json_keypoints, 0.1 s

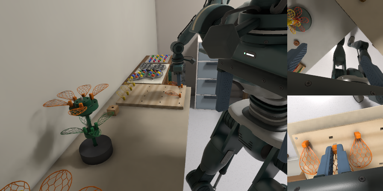R 52 -491 67, -5 3 -100, 49 87 0, 10. L 312 237 345, 0 0 -100, -1 -100 0, 110. Base. Camera 512 404 518, -23 -86 -46, -95 30 -9
{"right": {"points": [58.2, -495.0, 186.4, 44.6, -503.9, 66.6, 59.1, -478.2, 66.7]}, "left": {"points": [311.4, 237.0, 464.6, 311.2, 171.6, 344.8, 312.2, 301.6, 344.4]}, "base": [0.0, 0.0, 0.000]}

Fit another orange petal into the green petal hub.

{"right": {"points": [105.7, -486.7, 219.9, 94.3, -496.7, 100.1, 103.2, -471.1, 100.2]}, "left": {"points": [311.7, 236.5, 464.8, 311.4, 171.1, 345.0, 312.4, 301.1, 344.6]}, "base": [-0.3, -0.1, 0.000]}
